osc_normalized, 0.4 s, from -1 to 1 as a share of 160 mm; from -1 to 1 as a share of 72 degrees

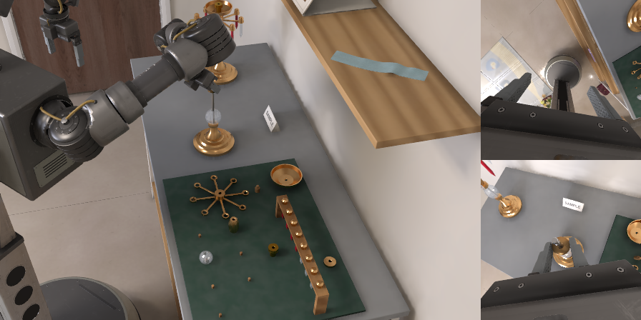R 631 -216 237, 61 -8 -79, -13 -99 0, 32. L 366 120 365, 0 0 -100, 0 -100 0, 110. Base. Camera -570 -1138 1312, 61 41 -68, 57 -82 1

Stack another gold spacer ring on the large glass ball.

[-0.012, 0.003, -0.295, -0.015, -0.089, -0.001, 1.00, 0.000, 0.000, 0.000, 0.000, 0.000, 0.000, -1.00, 0.000, 0.000, 0.000]
